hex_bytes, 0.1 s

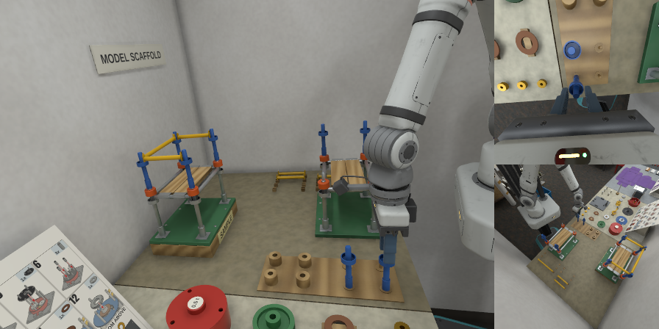R 229 414 498, 0 100 0, 24 0 97, 32. Base. Camera 1317, -5 35 94, 99 14 0

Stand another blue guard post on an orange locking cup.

8057FE804800800800FFF800800800
